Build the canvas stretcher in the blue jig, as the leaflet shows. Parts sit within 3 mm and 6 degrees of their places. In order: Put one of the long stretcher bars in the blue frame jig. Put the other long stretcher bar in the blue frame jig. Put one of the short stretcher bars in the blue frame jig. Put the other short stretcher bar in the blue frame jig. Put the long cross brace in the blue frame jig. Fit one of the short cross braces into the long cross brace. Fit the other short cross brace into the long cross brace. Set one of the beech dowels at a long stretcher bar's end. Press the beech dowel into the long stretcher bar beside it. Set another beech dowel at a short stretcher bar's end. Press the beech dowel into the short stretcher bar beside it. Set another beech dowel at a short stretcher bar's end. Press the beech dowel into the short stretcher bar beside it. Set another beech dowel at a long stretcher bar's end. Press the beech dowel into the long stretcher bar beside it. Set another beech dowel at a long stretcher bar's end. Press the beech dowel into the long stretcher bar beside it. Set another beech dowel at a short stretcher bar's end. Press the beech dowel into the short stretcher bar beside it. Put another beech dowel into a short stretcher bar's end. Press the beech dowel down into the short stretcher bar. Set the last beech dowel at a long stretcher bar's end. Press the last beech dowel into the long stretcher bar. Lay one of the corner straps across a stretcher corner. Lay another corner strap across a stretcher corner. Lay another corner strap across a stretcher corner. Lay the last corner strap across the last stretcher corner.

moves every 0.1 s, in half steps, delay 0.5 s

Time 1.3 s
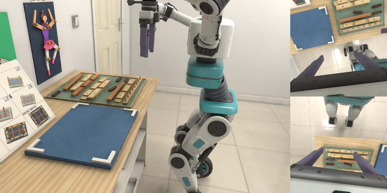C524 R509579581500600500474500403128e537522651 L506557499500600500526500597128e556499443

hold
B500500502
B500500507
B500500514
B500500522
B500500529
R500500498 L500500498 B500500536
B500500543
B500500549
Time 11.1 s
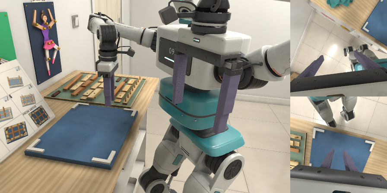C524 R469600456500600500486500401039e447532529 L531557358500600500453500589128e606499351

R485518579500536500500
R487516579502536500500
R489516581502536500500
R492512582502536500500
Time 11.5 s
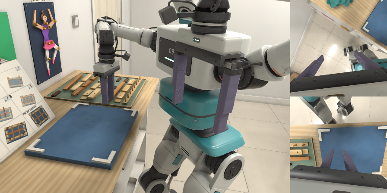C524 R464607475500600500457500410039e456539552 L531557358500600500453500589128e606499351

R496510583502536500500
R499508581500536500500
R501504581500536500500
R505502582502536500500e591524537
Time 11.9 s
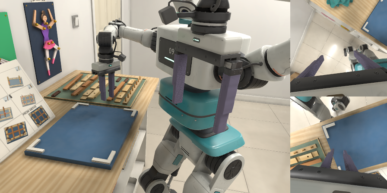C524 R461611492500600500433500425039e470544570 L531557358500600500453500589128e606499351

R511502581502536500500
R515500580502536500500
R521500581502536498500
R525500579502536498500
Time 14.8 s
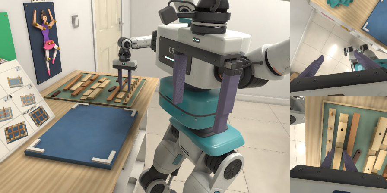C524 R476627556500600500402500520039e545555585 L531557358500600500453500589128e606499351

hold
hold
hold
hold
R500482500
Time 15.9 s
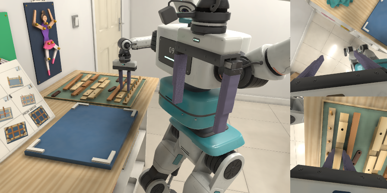C524 R476627556500600500402500520031e545555585 L531557358500600500453500589128e606499351

R448500408e370488503
R450500409e374488491
R448498408
R448498410
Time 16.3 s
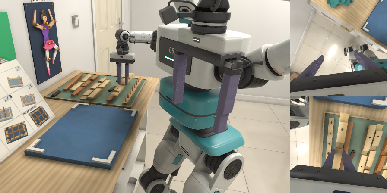C524 R472615549500600500402500520031e537555587 L532557358500600500454500589128e606499351

R448500410
R448500410
R448500408
R450500409
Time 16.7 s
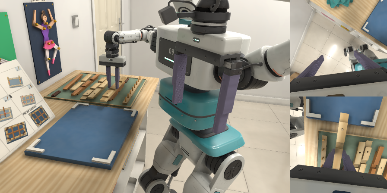C524 R461615530500600500402500520031e508552588 L531557358500600500454500589128e606499351

R448498410e417480423
R448498410
R448498410
R450500411
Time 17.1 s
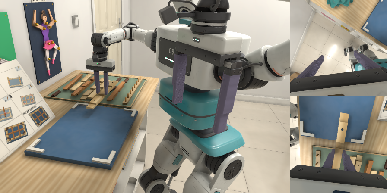C524 R448615507501600501402500520031e475546574 L531557358500600500453500589128e606499351

R448500410
R448500410
R450498411
R453498419e473492416
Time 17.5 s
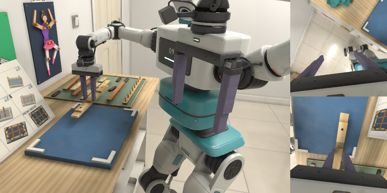C524 R438615490501600501402500520031e461543561 L531557358500600500454500589128e606499351

R459502430
R468506448
R479510466
R490506484
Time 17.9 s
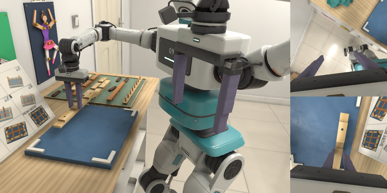C524 R427615470501600501402501520031e450543541 L531557358500600500454500589128e606499351

hold
hold
hold
hold
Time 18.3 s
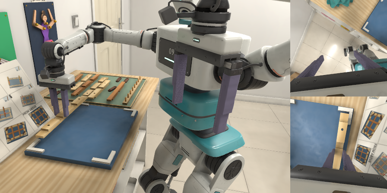C524 R419616454501600500402500520031e445542524 L531557358500600500454500589128e606499351

R497512495
R494524489500498500500
R497528491
R501524496
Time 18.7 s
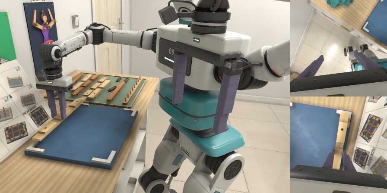C524 R417616452500600500402500520031e445543522 L531557358500600500453500589128e606499351

R500518500
R500512500
R498508502
R498506502
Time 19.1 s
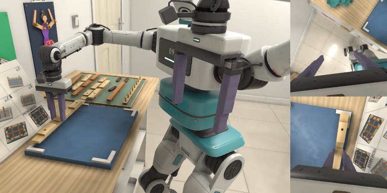C524 R417619451500600500402500520031e444544520 L531557358500600500453500589128e606499351

R498506502
R498506500
R498504500
hold
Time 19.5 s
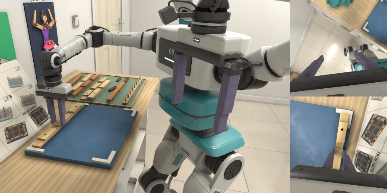C524 R417623450500600500402500519031e444546520 L531557358500600500453500589128e606499351

hold
R498502500500500500512
hold
hold
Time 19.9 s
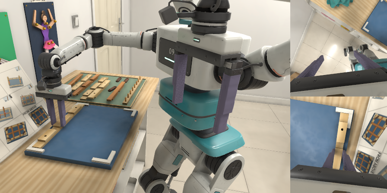C524 R416624451500600500402500519031e444546519 L532557358500600500453500589128e606499351

hold
hold
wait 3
R500482500
R503466507
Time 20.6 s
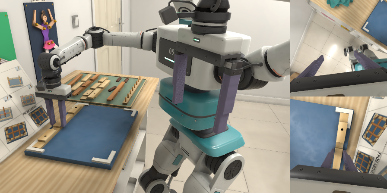C524 R416624450500600500402500519043e444546519 L531557358500600500454500589128e606499351

R516466535
R532478566500500500497
R538490587
R541498596
R538500600500500498500
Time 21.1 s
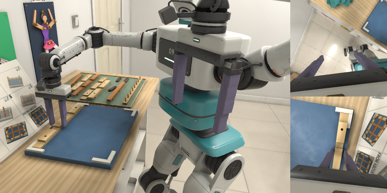C524 R416623450500600500402500519043e444546519 L531557358500600500453500589128e606499351

R534500601
R530500602
R525500604e559498585
R521500605
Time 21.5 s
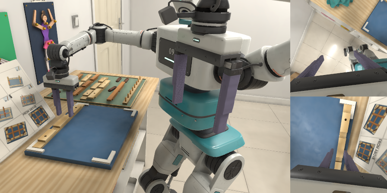C524 R423618466499600500402499519041e449544539 L531557358500600500454500589128e606499351

R519500605
R515502606
R509500605
R505500606
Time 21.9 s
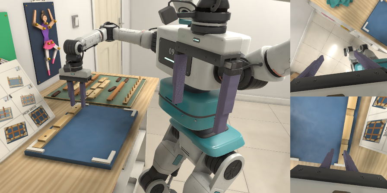C524 R429618485500600499402500519040e457545555 L531557358500600500453500589128e606499351

R501500606
R496500607
R492500606
R489500606
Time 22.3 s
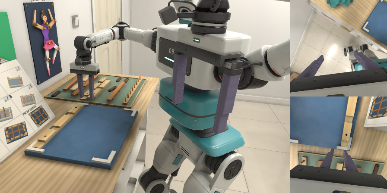C524 R433618508500600499402500519040e473546572 L531557358500600500453500589128e606499351

R487502603e542512513
R485508593
R485516577
R489524551
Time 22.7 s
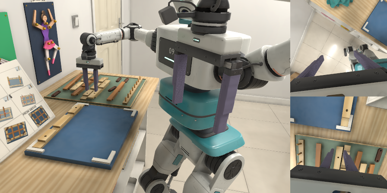C524 R433618532500600499402500519040e489548582 L531557358500600500453500589128e606499351

R493526527
R496518510
hold
R500500500
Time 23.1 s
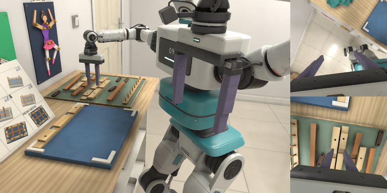C524 R431619554500600499402500519040e499550586 L531557358500600500453500589128e606499351

hold
hold
hold
R500504500
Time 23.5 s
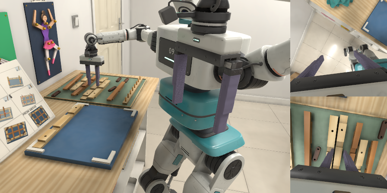C524 R429624561500600500402500519040e500550586 L531557358500600500454500589128e606499351

R500510500
R500516500
R500518500
R500514500
R500510500
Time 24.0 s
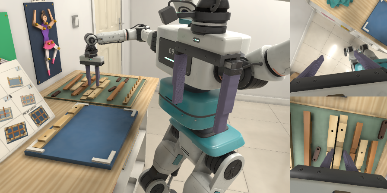C524 R429624561500600500402500519040e500550586 L531557358500600500454500589128e606499351

hold
hold
R498500500500500500460
hold
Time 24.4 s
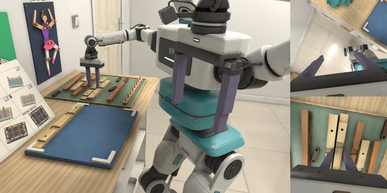C524 R429627561500600500402500519040e499550586 L531557358500600500453500589128e606499351

R500500500
hold
hold
hold
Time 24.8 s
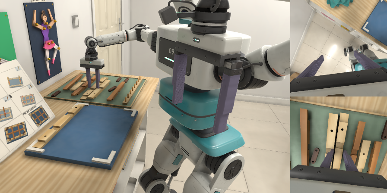C524 R429628561500600500402500519040e499550586 L531557358500600500453500589128e606499351

R500482500
R503462496
R510446479
R517442458
R525458433e494506497
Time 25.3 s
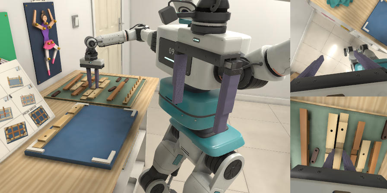C524 R429628561500600500402500519031e499550586 L531557358500600500453500589128e606499351

R533480414
R536494405
R538500403
R538500403498502500500
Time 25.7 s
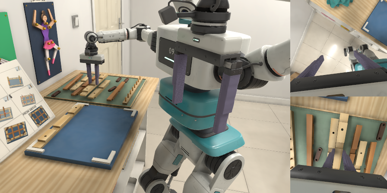C524 R430619558500600500402500519031e500549586 L531557358500600500453500589128e606499351

R536500405
R536500405
R536500405
R538500405
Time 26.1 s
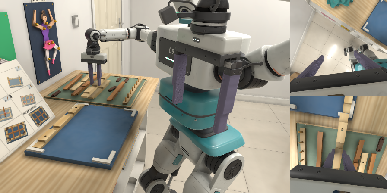C524 R438615540500600501402500519031e498550586 L531557358500600500453500589128e606499351

R538500405
R536500405
R536498405e421484436 Le502500500
R538498405e423482426
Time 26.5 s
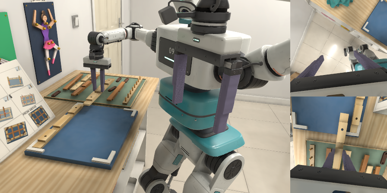C524 R446615518500600500402500520031e489548582 L531557358500600500453500589128e606499351

R536498405e426486419
R538502405e431484405
R536500405498502500500e438484396
R536498405
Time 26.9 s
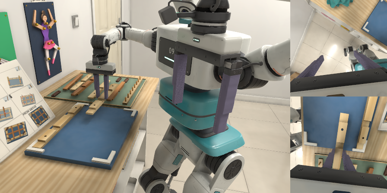C524 R454615498500600500402500520031e473546572 L531557358500600500453500589128e606499351

R538498405
R538500405
R538500405
R535500413
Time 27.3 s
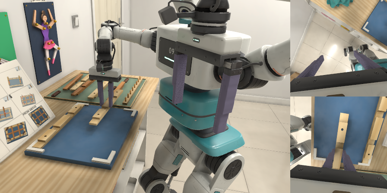C524 R462615477500600501402500520031e456542554 L531557358500600500453500589128e606499351

R529502424
R521506445
R514508464
R507506483
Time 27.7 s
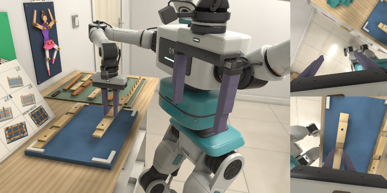C524 R472615453500600500402500521031e445541523 L531557358500600500453500589128e606499351

hold
hold
hold
hold
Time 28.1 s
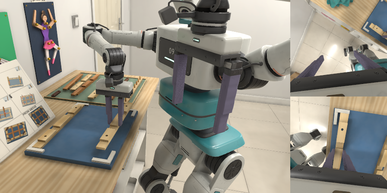C524 R477616441500600500402500521031e444541509 L531557358500600500454500589128e606499351

R499510496500498500500e501498494
R499522492500496500500
R501526494
R502524498
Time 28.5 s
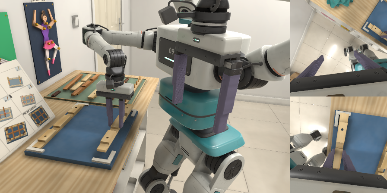C524 R477617440500600500402500521031e444542507 L531557358500600500453500589128e606499351

R500518500
R500512500
R502508500
R504506501
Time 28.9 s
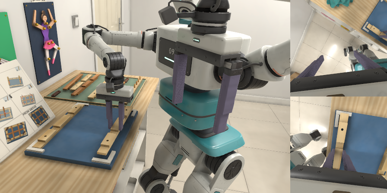C524 R477620439500600500402500519031e444542506 L531557358500600500453500589128e606499351

R502506500
R500504500
hold
hold
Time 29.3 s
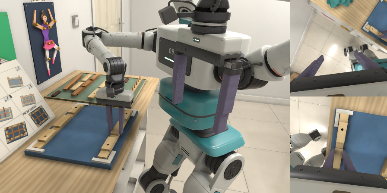C524 R477624439500600500402500519031e444545505 L531557358500600500453500589128e606499351

R500502500500500500512
hold
hold
hold
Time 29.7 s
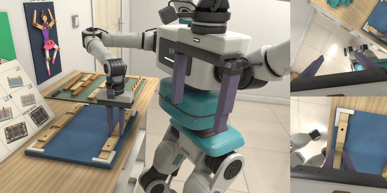C524 R478624439500600500402500519031e444545505 L531557358500600500453500589128e606499351

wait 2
R500482500
R497466506
R488468535
R477478565
R469488586
